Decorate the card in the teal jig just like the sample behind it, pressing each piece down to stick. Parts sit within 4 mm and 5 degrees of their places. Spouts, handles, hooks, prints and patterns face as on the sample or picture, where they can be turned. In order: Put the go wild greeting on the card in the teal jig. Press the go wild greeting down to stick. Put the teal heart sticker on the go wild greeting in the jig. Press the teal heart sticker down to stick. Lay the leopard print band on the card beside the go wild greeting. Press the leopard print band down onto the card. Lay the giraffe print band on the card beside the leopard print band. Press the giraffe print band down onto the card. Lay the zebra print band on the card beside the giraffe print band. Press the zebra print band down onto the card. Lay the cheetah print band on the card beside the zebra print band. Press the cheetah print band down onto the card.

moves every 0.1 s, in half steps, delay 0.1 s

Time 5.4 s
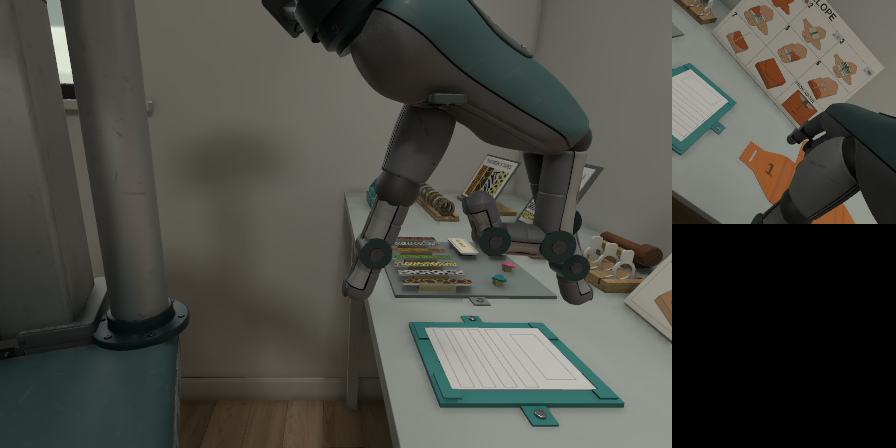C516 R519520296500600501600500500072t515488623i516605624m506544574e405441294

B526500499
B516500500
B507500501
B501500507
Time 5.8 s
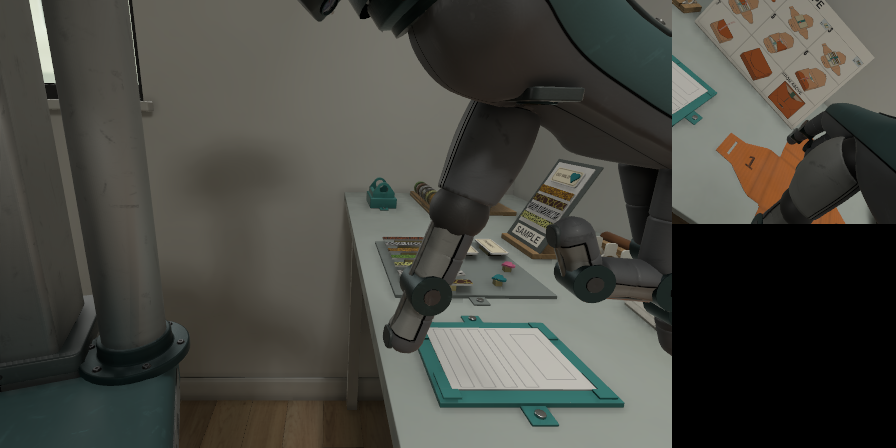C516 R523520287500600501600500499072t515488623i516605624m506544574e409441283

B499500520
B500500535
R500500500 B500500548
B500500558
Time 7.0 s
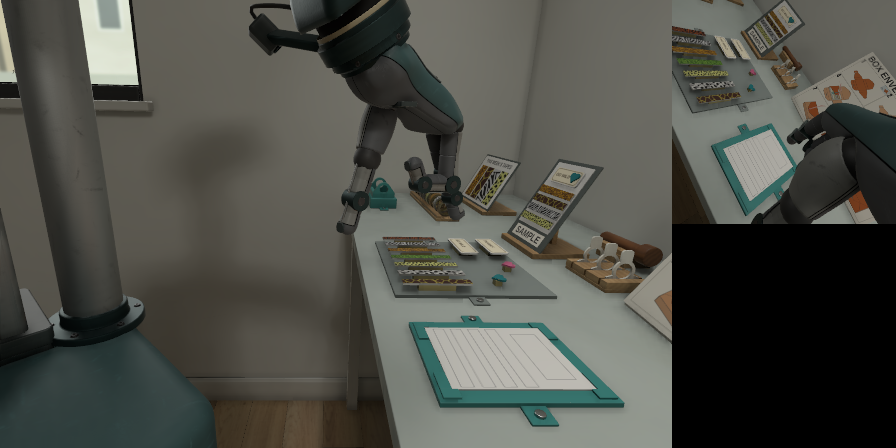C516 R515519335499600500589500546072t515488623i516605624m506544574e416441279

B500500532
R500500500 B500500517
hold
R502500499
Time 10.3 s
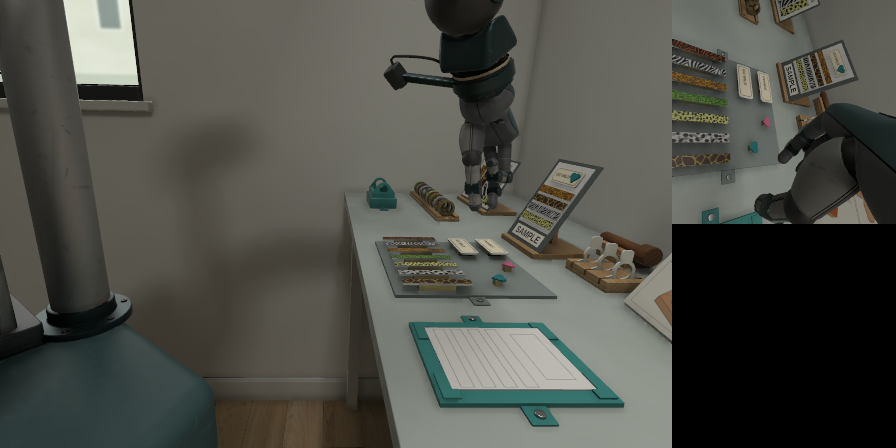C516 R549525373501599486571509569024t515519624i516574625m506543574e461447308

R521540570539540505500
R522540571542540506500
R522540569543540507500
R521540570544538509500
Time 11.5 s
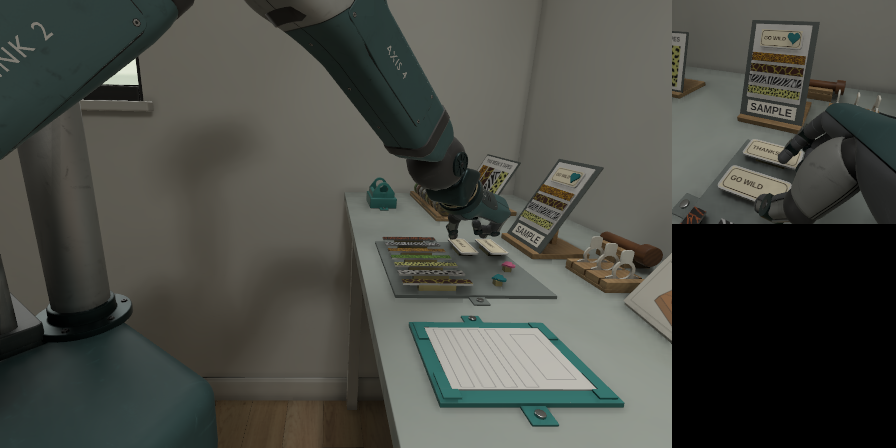C516 R561550416500575566600498502024t515519624i515574625m506543574e478465328

R501502502
R499500498500500500500
hold
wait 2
R501504512503500500500
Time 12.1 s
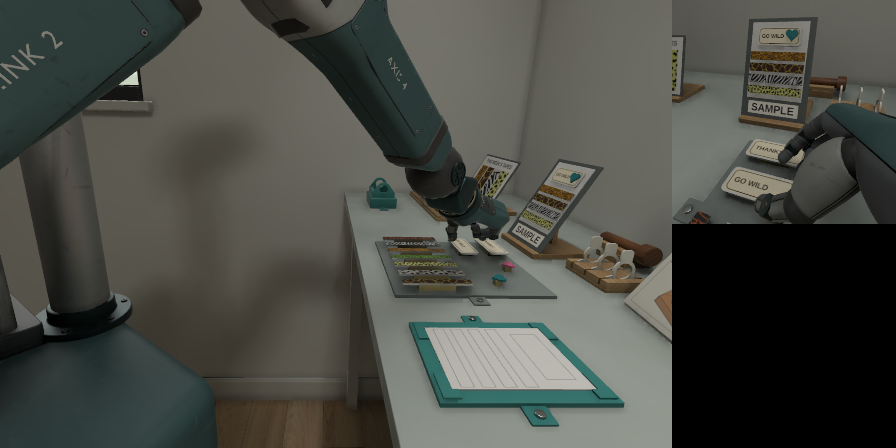C516 R562551417501573568600498501024t515519624i515574625m506543574e478466329

R501510522
R500518523503500500500
R499522518504500499500
R498522511
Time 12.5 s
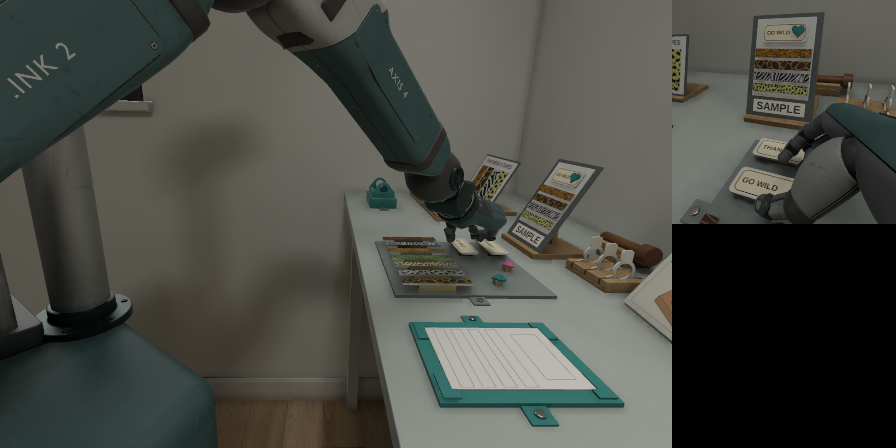C516 R562553420500572569600499501024t515519624i515574625m506543574e479468331

R501518504
R500510500
R499504498
hold
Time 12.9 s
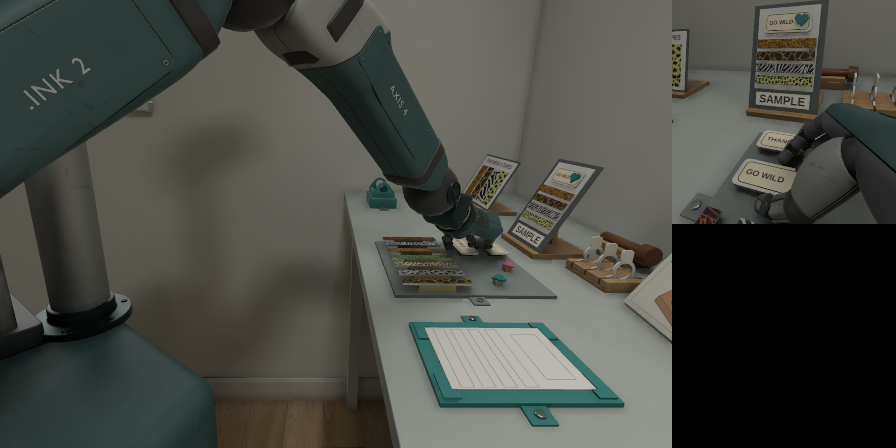C516 R562557422500571570600498501024t515519624i515574625m506543574e481471333

Rt500505500i500496500
hold
Rt500505500
Rt500499500i500496500
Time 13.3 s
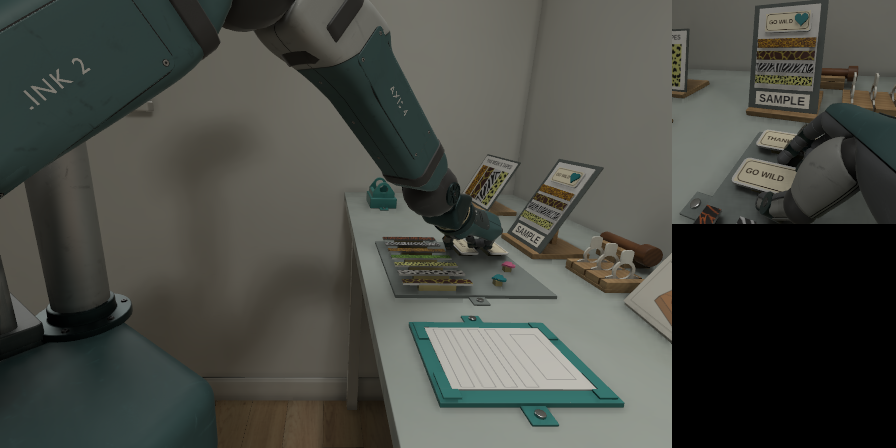C516 R562557422500571570600498501020t515522624i516572625m506543574e481471333

Rt500499500
Rt500503500i500498500m500500499
Rm500500497
Rt500505499i500498499
Ri500497499m500500497
Rm500500498
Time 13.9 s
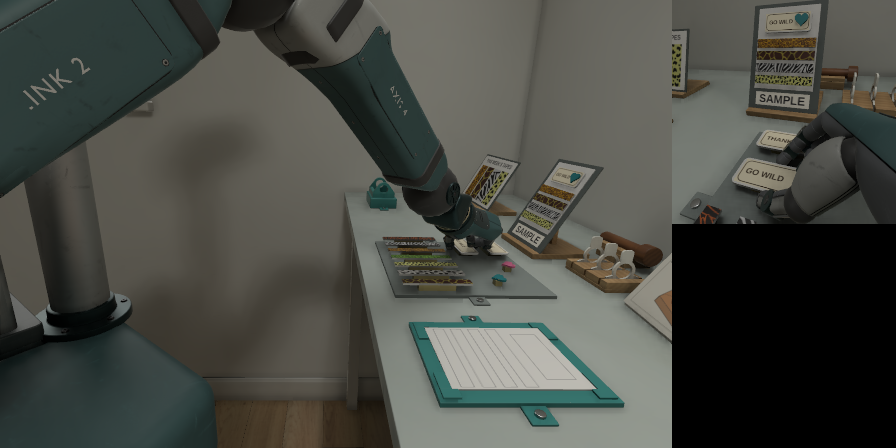C516 R562557422500571570600498501018t515523624i516569625m506543572e481471333

Rm500500498
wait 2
R500486500
R500472497
R499464488497500500500
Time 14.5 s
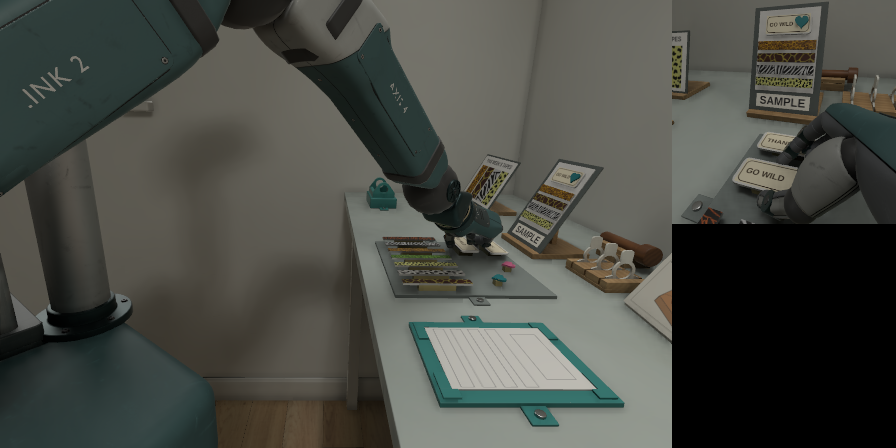C516 R562555422500571570600498501018t515524624i515569625m506543569e480470333

R496466475494500499500
R495476451490500500500
R496488425484500499500
R495492398480498497500
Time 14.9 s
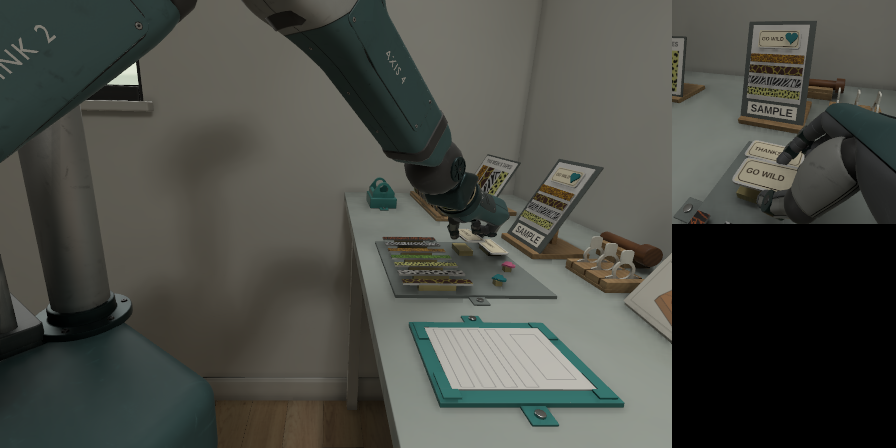C516 R561549414501575566600498501018t515524624i515569625m506543569e478465328

R492494380475498497500
R490496372474498499500
R492498368473500501500
R494500366474500502500
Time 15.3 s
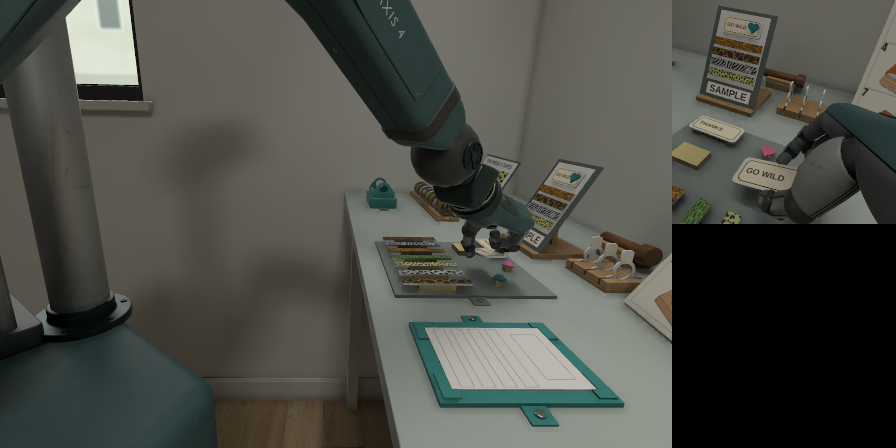C516 R559549388502585553600496503018t515524624i515569625m506543569e473455317

R494500366474500502500
R493500369475500504500
R494502374476500505500
R496506390479502506500
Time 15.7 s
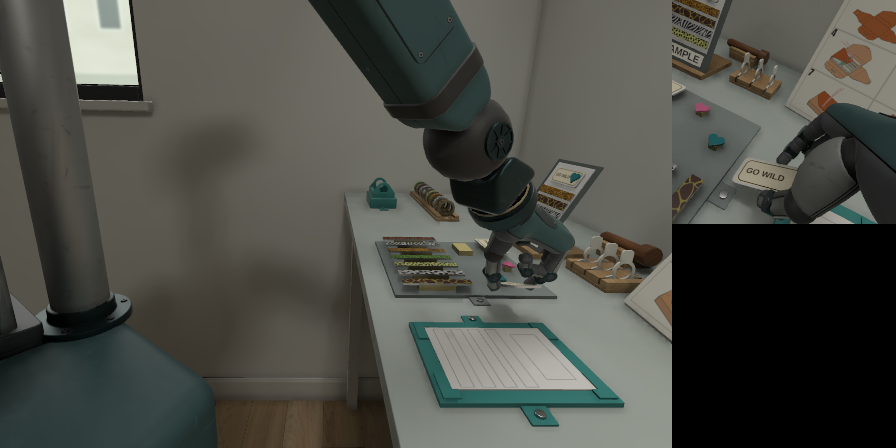C516 R558549360500593536600499503018t515524624i515569625m506543569e467449306

R499508410484502505500
R501518439490500503500
R501526464493500500500
R501528479
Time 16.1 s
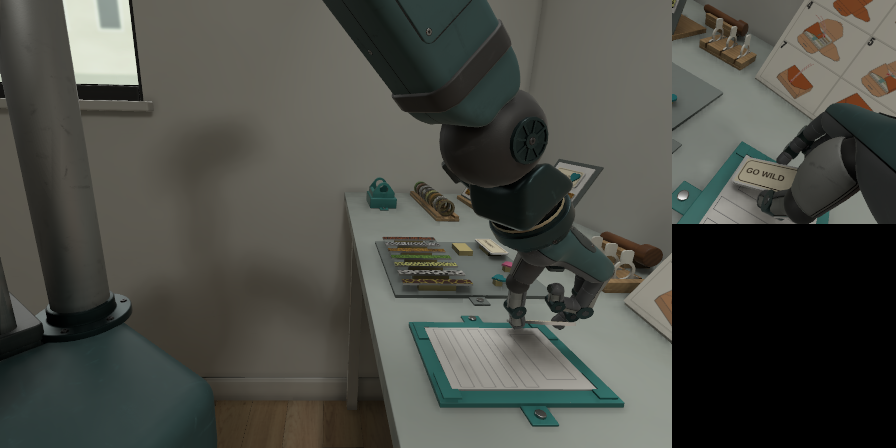C516 R557552343498596527600501502018t515524624i515569625m506543569e464447300

R502524486
R501514492
hold
hold
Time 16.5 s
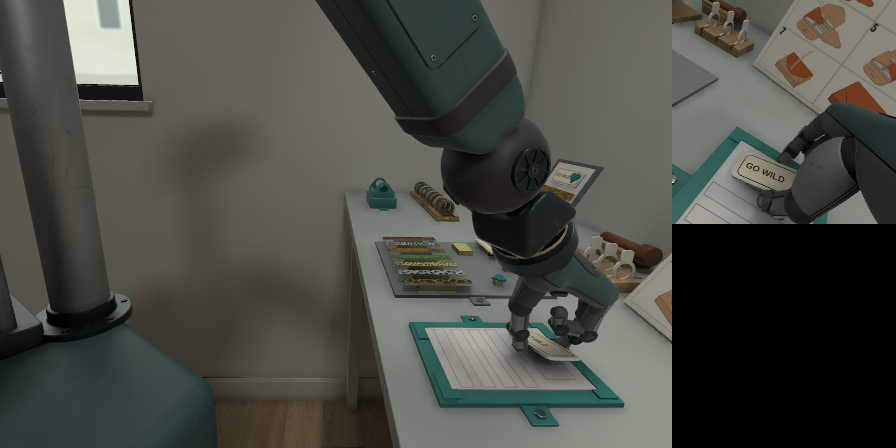C516 R557556341498597526600501502018t515524624i515569625m506543569e467448300

hold
Rt500502500i500498500
Rt501500500i500499500
Rt500498500i500502500
R500500500t500497500i500503500
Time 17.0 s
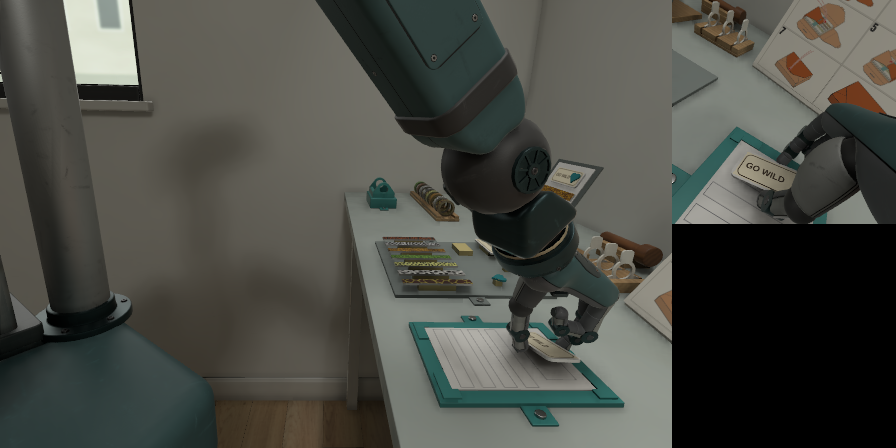C516 R557556341498597526600501502018t515523624i515570625m506543569e467448300

hold
Rt500498500m500500501
Ri500501500m500500503
Rt500499500i500501500m500500504
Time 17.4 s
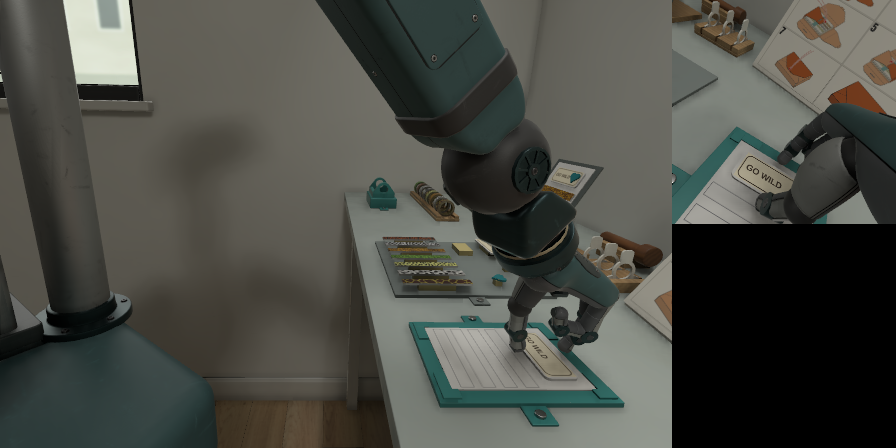C516 R557556341498597526600501502022t515520624i515573625m506543570e467448300

Ri500501500
Rt500499500i500501500m500500502
R500496500
R500490500
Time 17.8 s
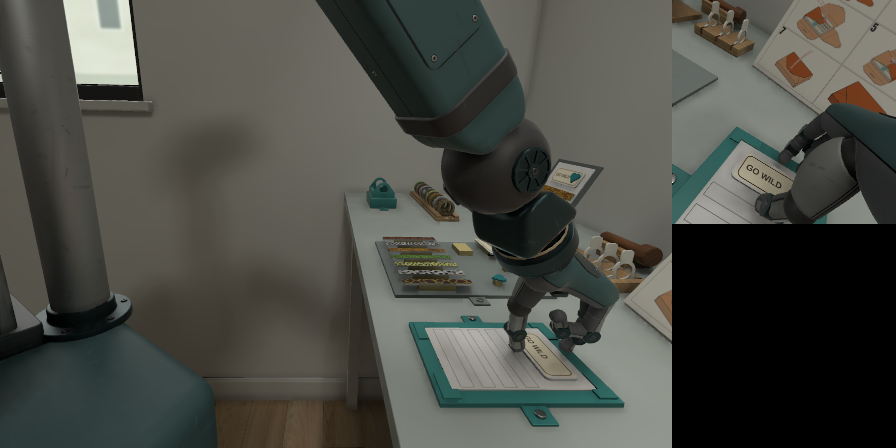C516 R557556341498597526600501502024t515520624i515574625m506543573e467448300

R500490500t500505500i500496500
hold
Ri500496500
Rt500504500i500496500
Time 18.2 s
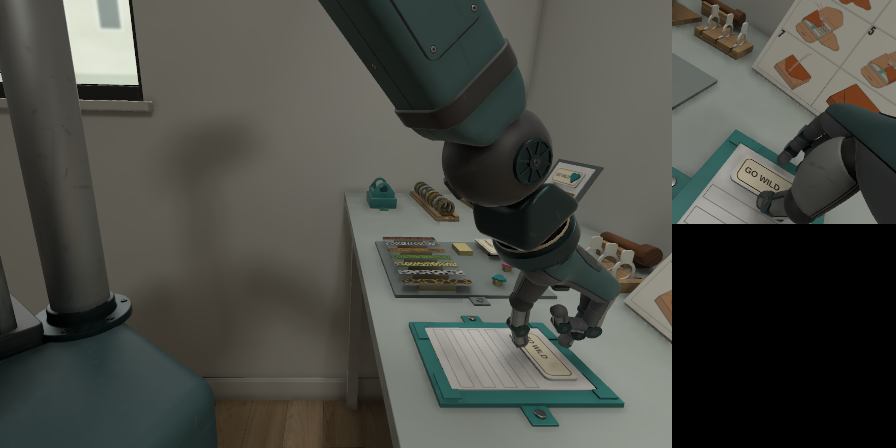C516 R557555341498597526600501502019t515523624i515571625m506543574e466447300

Rt500503500i500496500
Rt500503500i500496500
Rt500504500i500496500
Rt500504500i500496500
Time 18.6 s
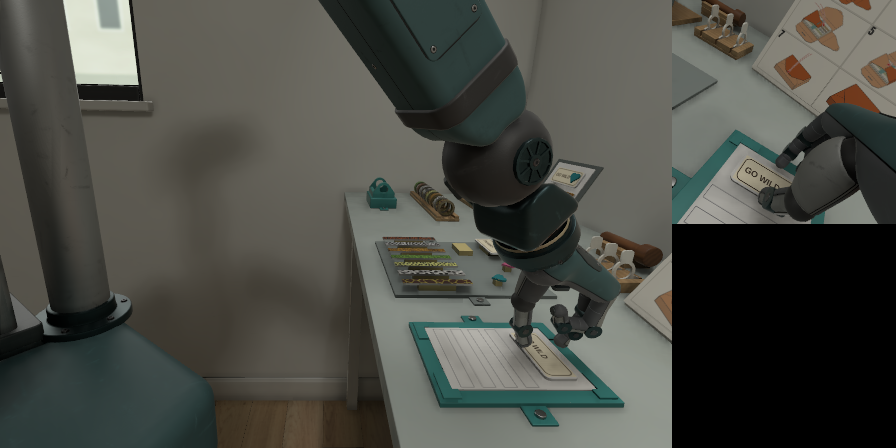C516 R557555341498597526600501502013t515527624i516567625m506543574e466447300

Rt500504500i500496500
Rt500504500i500495500
Rt500504500i500495500
Rt500504500i500495500
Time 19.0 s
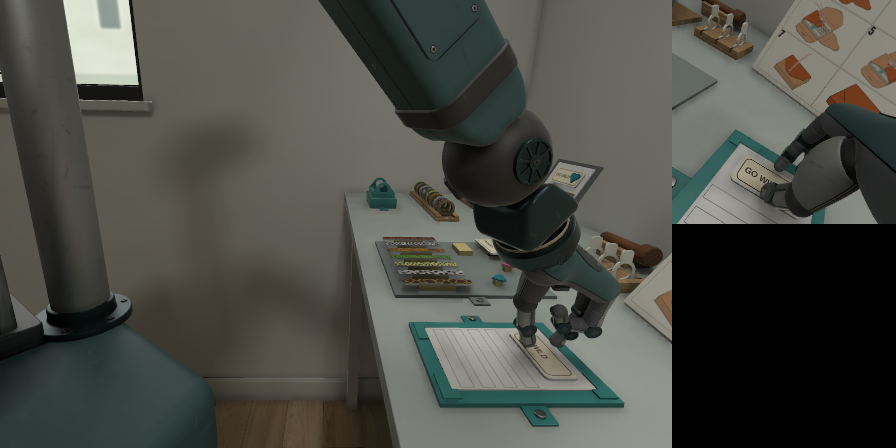C516 R557555341498597526600501502006t515532624i516562625m506543574e466447300

Rt500504500i501495500
Rt500504500i501495500
Rt500504500i501495500
Rt499504500i500495500
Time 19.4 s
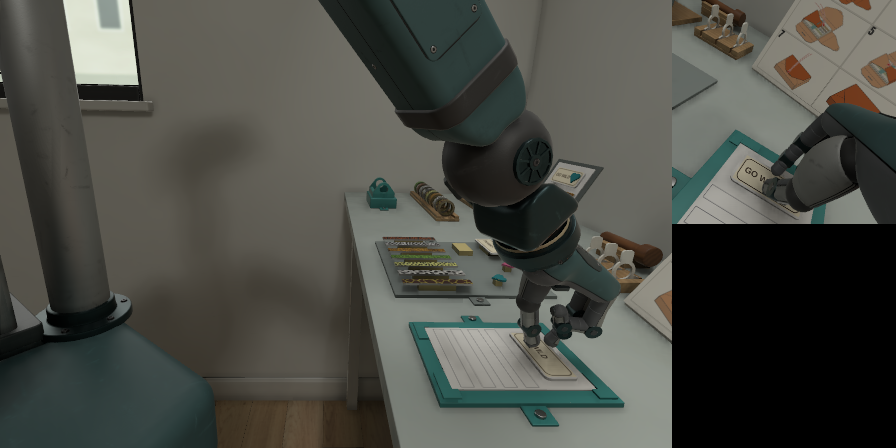C516 R557555341498597526600501502000t515536624i516556626m506543574e466447300

Rt499504500i500495500
Rt500504500
hold
Rt501505498i501494498
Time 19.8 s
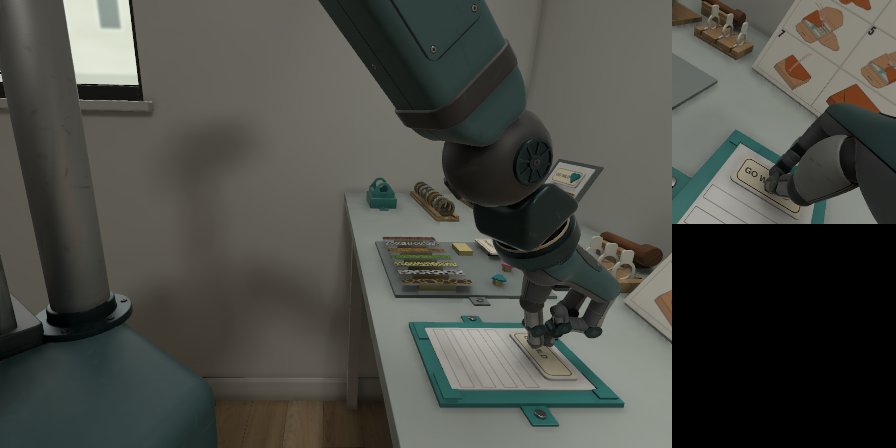C516 R557555341498597526600501502000t515539625i517551626m506543574e466447300

Rt501505498m500500498
Ri501496499m500500497
Rt500505499i500499500
Rt500505499m500500499
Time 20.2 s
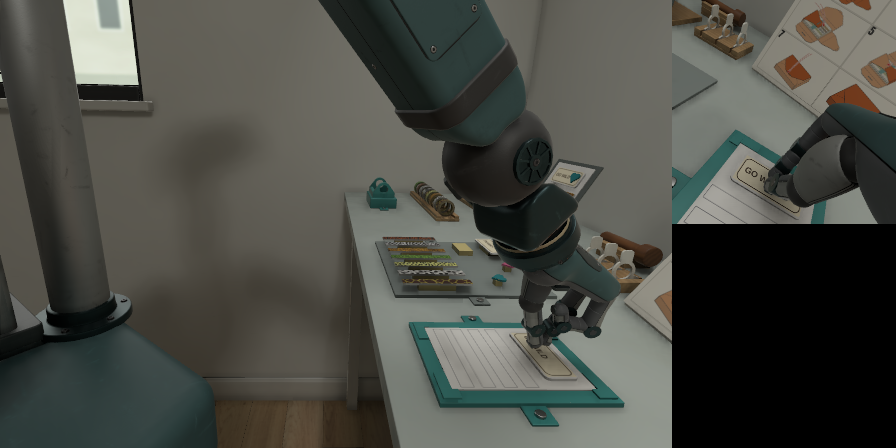C516 R557555341498597526600501502000t515539625i517550625m506543572e466447300

Rt500506499i500497499m500500499
R498500497m500500499
R494502495i501497499m500500498
R492506496t501504498i501498499
R495512496t501503498m500501500
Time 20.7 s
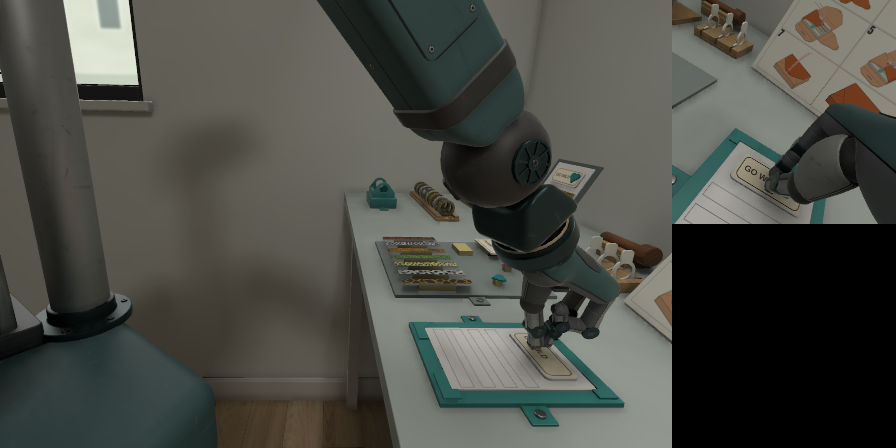C516 R556555341498597526600501502000t515540625i517551625m506543570e466447300

R499514498t500502499i500501500m500500502
R500512500t500503499i500501500m500500503
Rt500508498i500497499m500500502
R500512500t500511496i501493497m500500499
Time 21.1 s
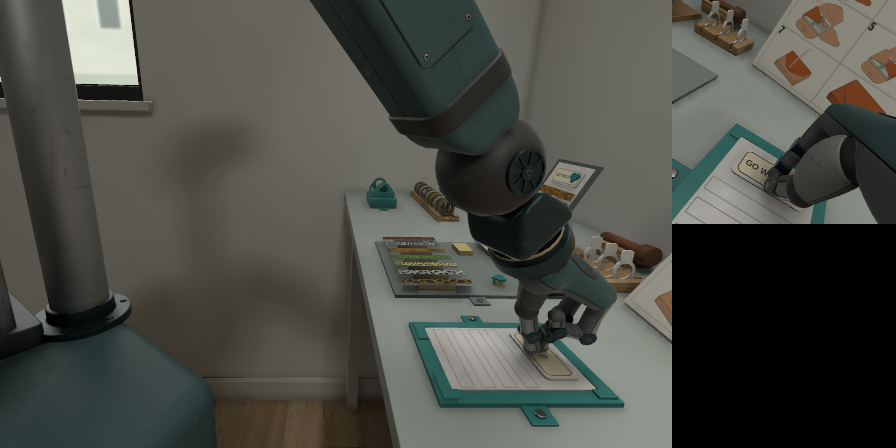C516 R556556340499597526600501502000t515539624i517550625m506543571e466447300

Rm500500497
Rt500510497i501495498m500500497
R500512500t501511496i502494497m500500497
Ri502494497m500500497
Ri501495497
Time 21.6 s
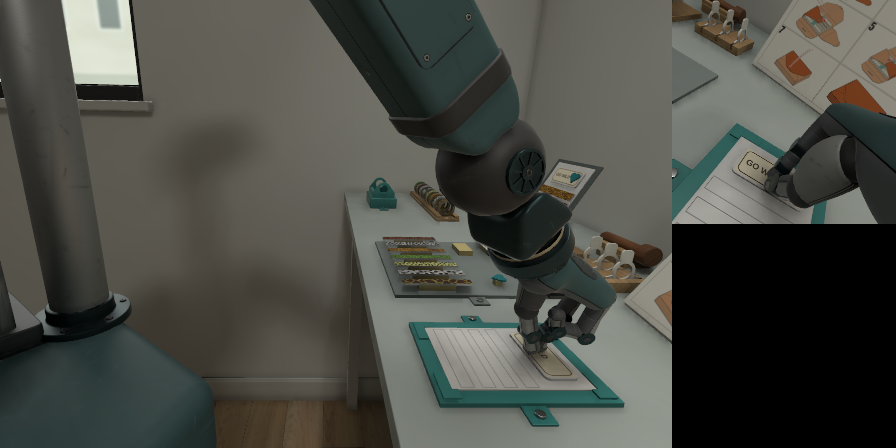C516 R556556340498597526600501502000t515539624i518548625m506544569e466447300

Rt500511496i500494497m500501498
R500506500t500511495i500494496
R501494502m500501498
R502476506497496500500t500512494i501492495m500500498
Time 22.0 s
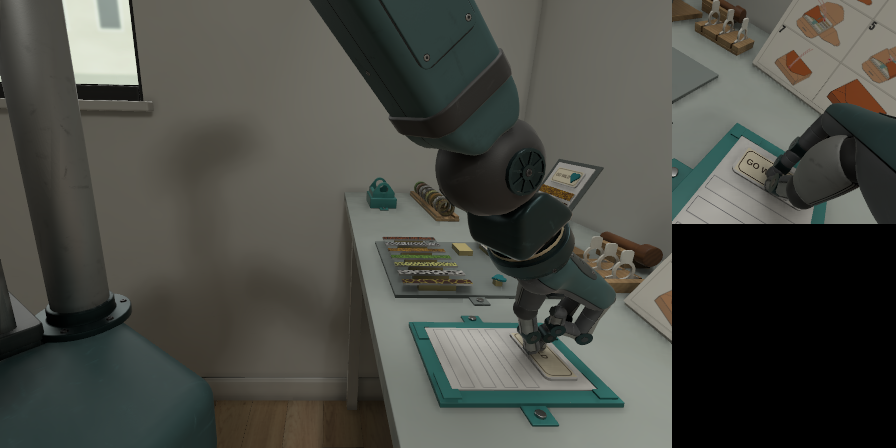C516 R556556340498597526600502502000t515540623i519549625m506544566e466447300

R502452513496492498500t500503498i500500499m500500497
R505448526493486498500t500499500i499502501m500500499
R510464550489476496500t499491501i497507502m500499507
R516482573484466492500t500481501i499516502m500499511
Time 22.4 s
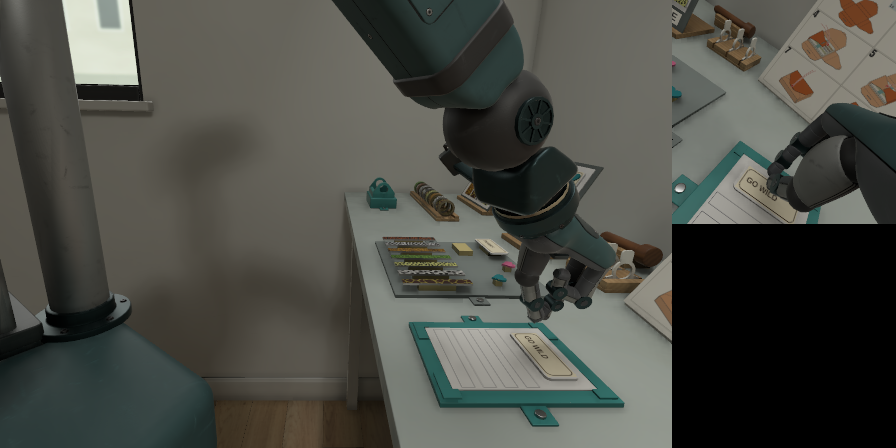C516 R557548344497598522600500510000t514540622i519553625m506545563e463446300

R521494597480454490500t500483501i498518501
R523500613476448488500t500490501i498512500
R522504619476446485500i498505499
R520506613478448484500t500501500i498500499
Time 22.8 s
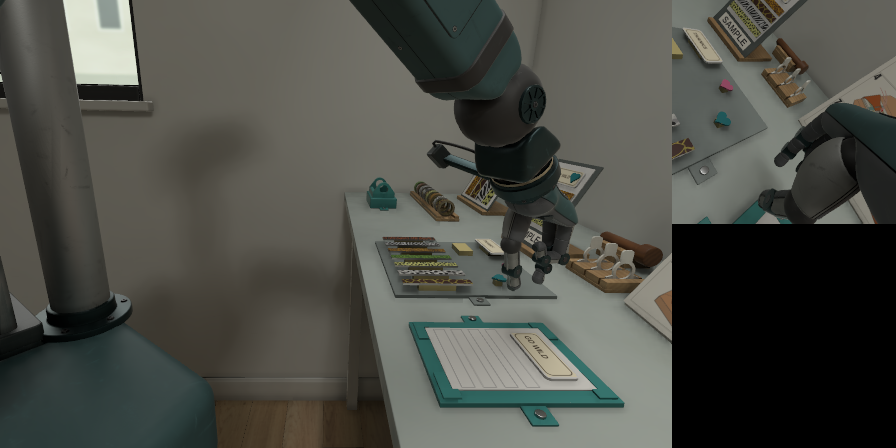C516 R562547365500600505590498543018t514524624i517569626m506544574e469450307

R517512598482456486500i499499499
R513516576487468490500
R506516551492478493500t501501501
R502510529495488496500t501501501
